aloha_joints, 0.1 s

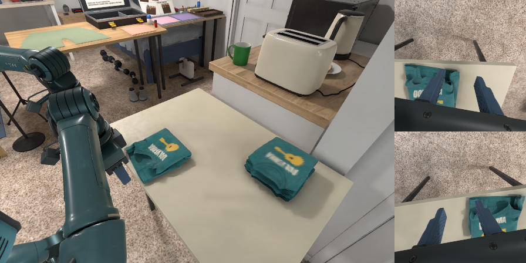R joints 121 31 -83 99 -67 104 -112, 411 -104 142, 14 1 -99, -7 100 0, 50. L joints 137 29 -105 96 -55 91 -130, 420 100 144, 13 -3 -99, 21 98 0, 50. Torso joints 111. Base. Camera 350 -451 553, 50 55 -67, 75 -66 3
[2.393, 0.510, -1.839, 1.674, -0.961, 1.584, -2.263, 0.46, 2.111, 0.545, -1.454, 1.719, -1.175, 1.822, -1.962, 0.46, 0.111, 0.000, 0.000, 0.000]

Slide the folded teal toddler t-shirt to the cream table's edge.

[2.378, 0.546, -1.843, 1.699, -0.956, 1.515, -2.159, 0.29, 2.088, 0.581, -1.448, 1.742, -1.177, 1.756, -1.857, 0.29, 0.111, 0.000, 0.000, 0.000]
